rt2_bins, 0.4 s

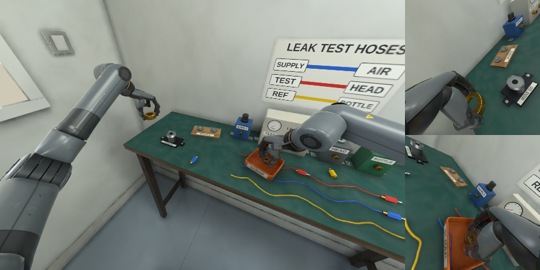R 508 -229 41, 0 1 -100, 99 13 0, 30, tips 16 24 123, 26 70 124, 6 71 124, -14 43 56. L 714 268 114, 1 -1 -100, -79 62 -1, 46, tips 16 -14 124, 26 -76 125, 6 -76 125, -14 -43 57. Base. Head 2 36. Camera 138 2 417, 81 2 -59, 3 -100 0

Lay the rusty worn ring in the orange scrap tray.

0 128 128 114 128 128 128 215 129 128 128 128 128 128 128 128 128 128 128 128 128 128 128 128 128 128 174 128 128 128 128 128 128 128 128 128 128 128 128 128 128 128 128 128
